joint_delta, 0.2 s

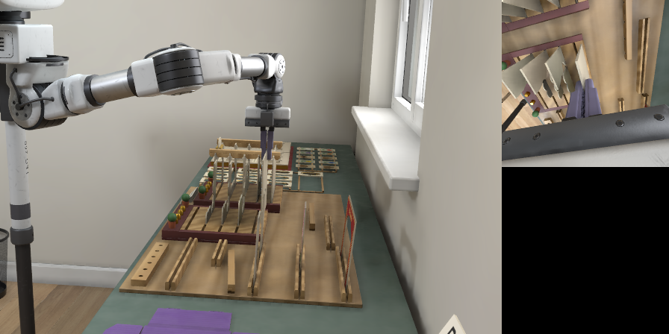R joints 23 105 -92 91 -76 90 -22, 745 206 193, 1 -5 -100, 100 -1 1, 2. Torso joints 605. Base. Camera 816 -1447 526, -6 97 -22, 100 7 3

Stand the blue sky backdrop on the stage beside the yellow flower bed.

R509500502534504495525498 B500500500
